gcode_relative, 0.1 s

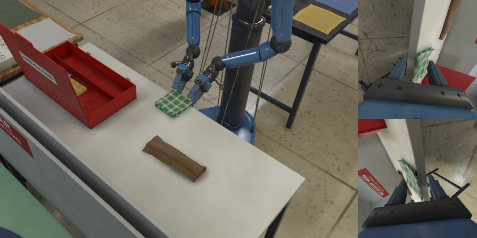R 382 -47 20, 84 27 -47, -49 0 -87, 56. L 382 55 21, 87 1 -49, 49 0 87, 55. Base. Camera 1456 917 1305, -52 -46 -72, -68 73 3

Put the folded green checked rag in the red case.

T1 G91 G1 X4.7 Y0.4 Z-3.9 A0.3 B-0.4 C0.0 S55.8
T2 G91 G1 X4.4 Y-0.2 Z-3.6 A0.2 B-0.7 C0.0 S55.0
